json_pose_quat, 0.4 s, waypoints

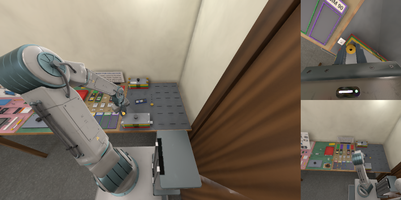R 113 -365 86, 0 -1 -100, -74 -67 0, 22. Base. Head -91 47. Camera -78 70 704, -1 -68 -74, -100 2 0
{"arm": {"position": [0.113, -0.365, 0.086], "rotation": [0.002, 0.913, -0.407, 0.002], "gripper": 0.022}, "base": [0.000, 0.000, 0.000], "head": [-1.591, 0.827]}

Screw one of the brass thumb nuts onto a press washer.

{"arm": {"position": [0.113, -0.366, 0.086], "rotation": [0.000, 0.643, -0.766, 0.004], "gripper": 0.016}, "base": [0.000, 0.000, 0.001], "head": [-1.590, 0.827]}
